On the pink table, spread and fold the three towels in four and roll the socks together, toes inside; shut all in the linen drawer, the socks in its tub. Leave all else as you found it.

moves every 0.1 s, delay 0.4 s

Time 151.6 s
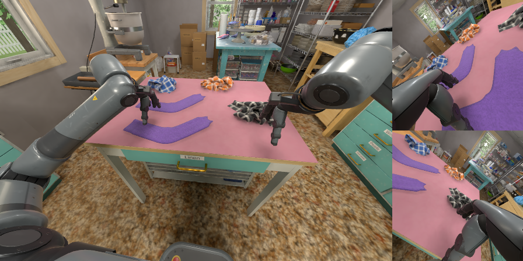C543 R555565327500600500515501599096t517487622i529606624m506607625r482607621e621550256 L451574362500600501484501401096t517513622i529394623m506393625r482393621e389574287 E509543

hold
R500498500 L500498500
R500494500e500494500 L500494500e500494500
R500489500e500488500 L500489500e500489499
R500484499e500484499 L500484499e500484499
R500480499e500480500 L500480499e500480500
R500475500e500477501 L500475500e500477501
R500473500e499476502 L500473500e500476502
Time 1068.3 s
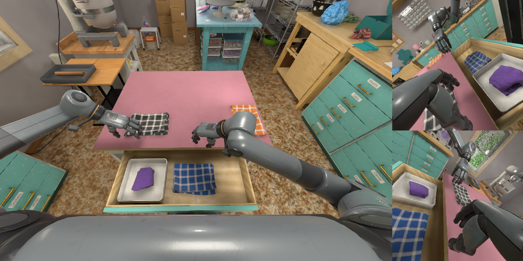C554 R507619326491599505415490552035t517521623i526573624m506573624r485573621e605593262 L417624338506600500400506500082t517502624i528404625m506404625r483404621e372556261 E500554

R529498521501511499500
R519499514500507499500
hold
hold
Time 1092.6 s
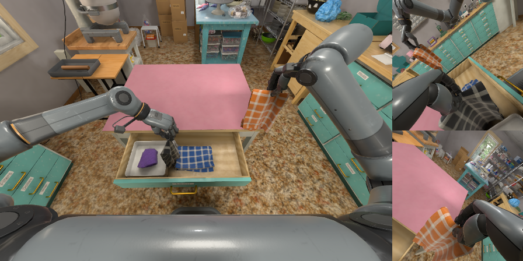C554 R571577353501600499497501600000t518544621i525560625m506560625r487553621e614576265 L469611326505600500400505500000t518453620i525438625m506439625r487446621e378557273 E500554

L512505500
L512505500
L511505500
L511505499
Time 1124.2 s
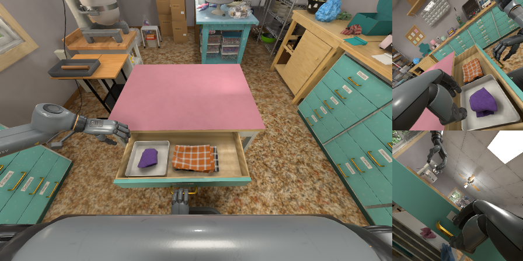C554 R478660277498571571499429571026t517525624i525568625m506568625r485568621e563614211 L415618326513599504405514473036t517479624i526427624m506427624r485427621e370536244 E500554

R500506506
R501507506
R501508506
R500507505t500502500r500499500
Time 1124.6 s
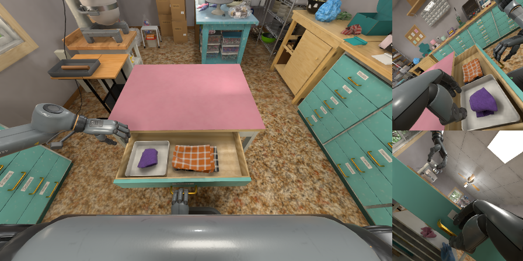C554 R478660278498571571499429571026t517525624i525568625m506568625r485568621e563614212 L415618326513599504405514473036t517479624i526427624m506427624r485427621e370536245 E500554

R500506503t500501500
R501506501t500503500i500498500m500497500r500498500
R500504501t500504500m500499500r500498500
Rt501511497i500494499m500497499
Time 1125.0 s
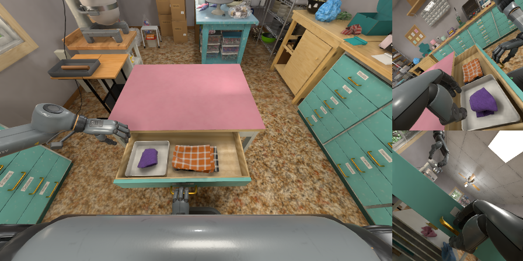C554 R478664280498571571499429571026t517525624i525568625m506568625r485568621e562615214 L415618326513599504405514473036t517479624i526427624m506427624r485427621e370536245 E500554

Rt500502500i500499500m500499500
Rt500506498i500496499m500497499r500496500
R501501500t499497501i500500501m500499500r500499500
Rt500501500i500499500r500497500
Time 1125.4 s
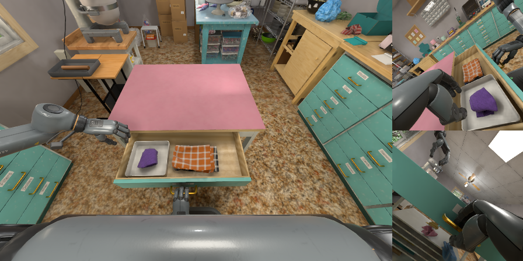C554 R478666281498571571499429571021t517529624i525566625m506566624r486566621e561615214 L415618326513599504405514473036t517479624i526427624m506427624r485427621e370536245 E500554

Rt501511497i500494498m500497499
Rt500499501i500499500m500501501
Rt501506499i500495499m500498500r500497500
Rt501510496i499492498m500497499r500496500
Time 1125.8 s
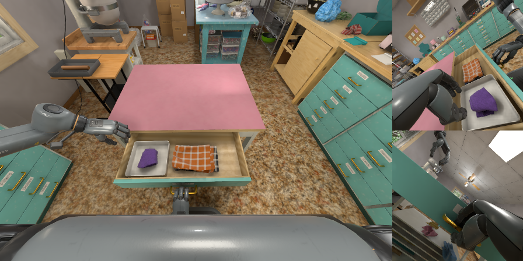C554 R478666281498571571499429571014t517533623i525563625m506564624r486564621e561615214 L415618326513599504405514473036t517479624i526427624m506427624r485427621e370536245 E500554

R500500500t503522490i499485495m500492497r500497499
Rt502516493i499488496m500494498r500496499
R500499500t503521490i499485494m500494498r500495498
R499498500
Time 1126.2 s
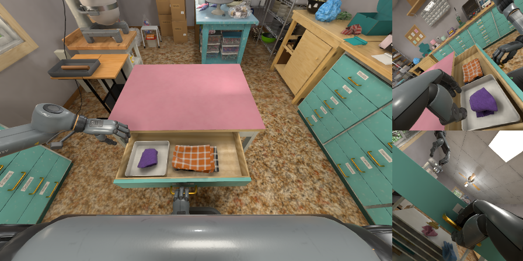C554 R478666281498571571499429571007t518538622i525560624m506563624r486562621e561615214 L415618326513599504405514473036t517479624i526427624m506427624r485427621e370536244 E500554

Rt503521490i499485494m500495499r500496499
Ri499484494
Ri499484493
Rt504521489i499483493m500496499r500496499
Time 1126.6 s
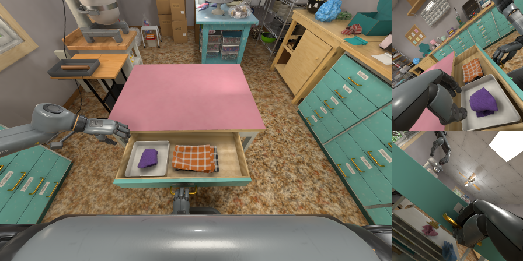C554 R479667282498571570498430571000t518545620i524556623m506557622r486559620e561616215 L415618326513599503405514473036t517479624i526427624m506427624r485427621e370536244 E500554

Rt504522489
hold
Rt504523488i499482492
hold
Rm500495497
R500497499
R500497501
R500497504
R499497507t505523488
R499497511
R500496514
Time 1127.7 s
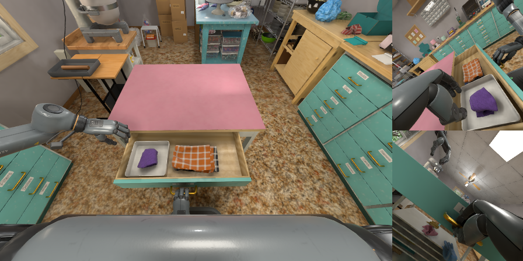C554 R479667282498571570498430571000t517546620i524554624m506553622r487557620e561616215 L415618326513599503405514473036t517479624i526427624m506427624r485427621e370536244 E500554

R500496515
R499497516
R499497517t506524487
R500497517
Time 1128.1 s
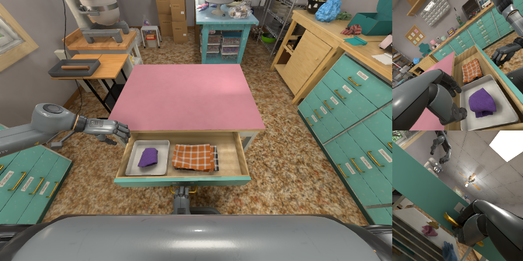C554 R478667285498571570498430571000t517545620i524553623m506552622r487555619e561616217 L415618326513599504405514473036t517479624i526427624m506427624r485427621e370536245 E500554

R500497516r500500501
R500497516t504524487r500499500
R500497517r500498500
R500497517
